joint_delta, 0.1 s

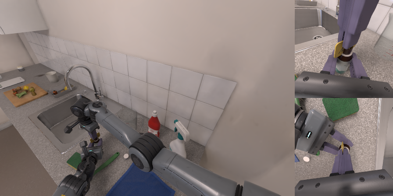R joints 71 -3 3 27 -31 -99 114, 720 -177 116, 0 0 -100, 99 15 0, 1. L joints 79 -7 -125 48 7 -17 -69, 722 -181 55, 73 -59 -34, -62 -78 0, 34. Torso joints 455. Base. Camera 219 -64 693, 54 -59 -60, -74 -67 0

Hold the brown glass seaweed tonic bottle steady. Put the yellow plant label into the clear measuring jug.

R513498506499500485498499 L489492498478483518504466 B500500500
